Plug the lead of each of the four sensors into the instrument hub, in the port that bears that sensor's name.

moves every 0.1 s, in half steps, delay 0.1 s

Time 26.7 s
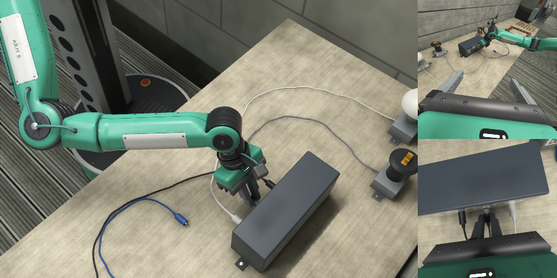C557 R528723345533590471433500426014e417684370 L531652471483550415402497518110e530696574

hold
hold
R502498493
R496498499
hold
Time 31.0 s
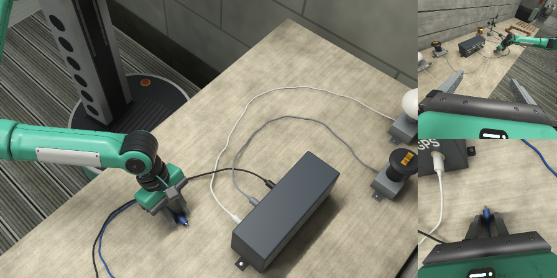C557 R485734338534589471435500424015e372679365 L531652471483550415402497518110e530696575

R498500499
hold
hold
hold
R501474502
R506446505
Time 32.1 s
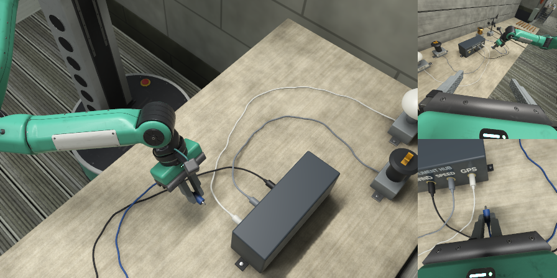C557 R500718348534589471434500425014e387682365 L532652471483550415402497518110e530696575

R586494564
R584494562499502498500
R584494562
R585496560
R585502553
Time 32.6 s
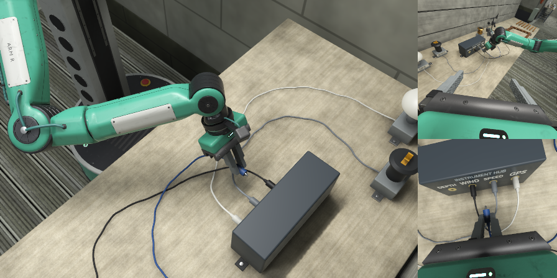C557 R524717365534589470434500425014e414688372 L531652471483550415402497518110e530696575

R578514537
R569522521499502498500
R553524509
R537522503e541490512
R516514499500500500500
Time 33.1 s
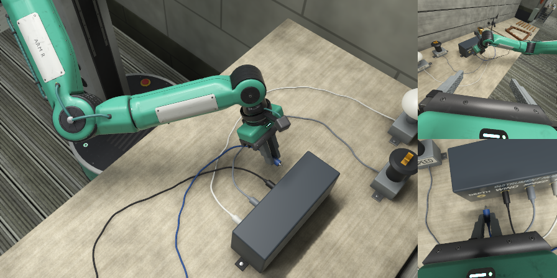C557 R542723372534589470433500426014e431688379 L532652471483550415402497518110e530696574

hold
hold
hold
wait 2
R506500492
R514502485
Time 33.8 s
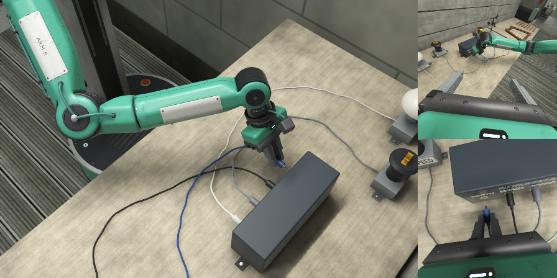C557 R543723371534589470433500426014e432687379 L531652471483550415402497518110e530696575

R516500485
R514498483
R512498486
R512498486
R514498483
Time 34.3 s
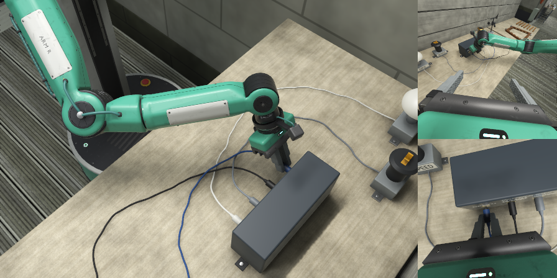C557 R547724368533589470433500426014e436685380 L531652471483550415402497518110e530696574

R516498483
R514500483
R509498487
hold
hold
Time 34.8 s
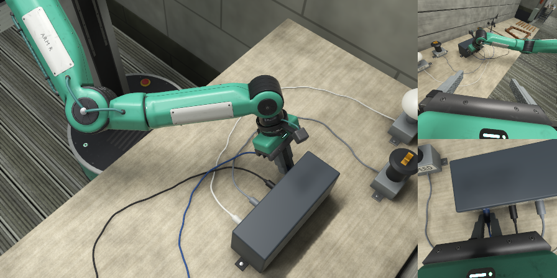C557 R549724367532590471433500426014e437684380 L531652471483550415402497518110e530696574

R502498493
R496498499
hold
hold
hold
hold
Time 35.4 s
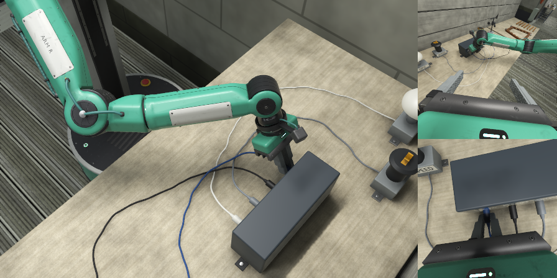C557 R549724367533589470433500426014e436685379 L532652471483550415402497518110e530696574

hold
hold
R496496499
hold
R494496500
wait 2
R494496500498500501518
hold
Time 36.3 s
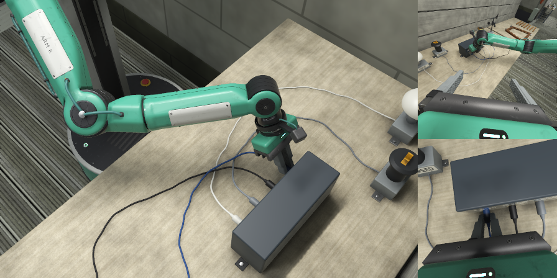C557 R548724366534589470433500426020e436685379 L532652471483550415402497518110e530696575

hold
hold
hold
hold
R498498501
hold
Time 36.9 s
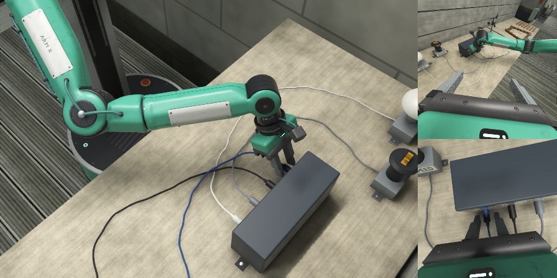C557 R548723367534589469433500426032e436685379 L531652471483550415402497518110e530696575

hold
R491478505
R481454514
R468436524
R459428536502500499540
R450426542502500499540
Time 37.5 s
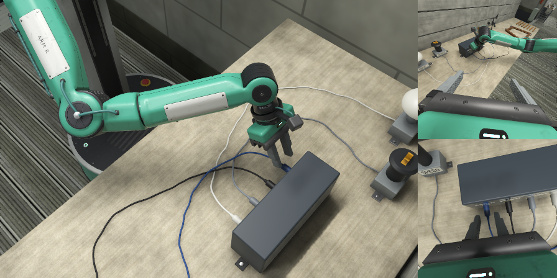C557 R542711372534589470433500426032e432683376 L531652471483550415402497518110e530696575

R447430545500500500540e485480477
R445434546500502500540e486464469
R448438543501502502538e489452464
R460454533501500502500e494462475
R473470521
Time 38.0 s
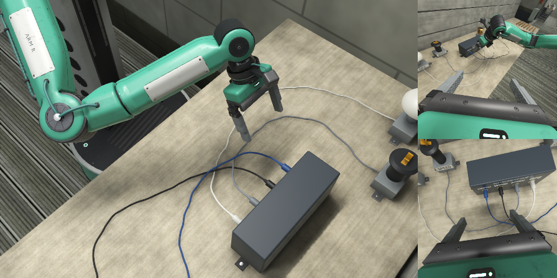C557 R529694384534589469433500426110e427674368 L531652471483550415402497518110e530696574

R485484511
hold
hold
hold
hold
